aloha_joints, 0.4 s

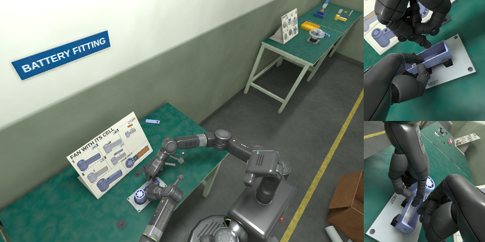R joints 89 1 -78 63 108 -56 -43, 518 186 77, -2 22 -97, -8 97 22, 0, tips 21 44 81, 18 46 124, 6 44 74, -10 40 66, -23 39 60. L joints 83 59 -79 132 46 -89 84, 447 223 38, -1 0 -100, -98 -22 1, 0, tips 33 -78 95, 29 -110 121, 5 -40 64, -10 -38 59, -22 -37 54. Torso joints 195. Base. Camera 94 526 1177, 42 -52 -74, -72 -69 8
[1.440, 1.036, -1.382, 2.308, 0.801, -1.560, 1.462, 0.00, 0.033, -0.078, 0.095, 0.029, -0.110, 0.121, 0.005, -0.040, 0.064, -0.010, -0.038, 0.059, -0.022, -0.037, 0.054, 1.551, 0.023, -1.360, 1.104, 1.879, -0.976, -0.749, 0.00, 0.021, 0.044, 0.081, 0.018, 0.046, 0.124, 0.006, 0.044, 0.074, -0.010, 0.040, 0.066, -0.023, 0.039, 0.060, 0.195, 0.000, 0.000, 0.000]

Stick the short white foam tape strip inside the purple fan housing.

[1.441, 1.035, -1.382, 2.306, 0.805, -1.561, 1.461, 0.00, 0.033, -0.079, 0.095, 0.029, -0.109, 0.121, 0.005, -0.041, 0.064, -0.010, -0.038, 0.059, -0.022, -0.037, 0.055, 1.508, 0.007, -1.372, 1.098, 1.851, -0.939, -0.756, 0.00, 0.021, 0.045, 0.081, 0.017, 0.048, 0.125, 0.006, 0.044, 0.074, -0.010, 0.040, 0.066, -0.022, 0.039, 0.061, 0.195, 0.000, 0.000, 0.000]
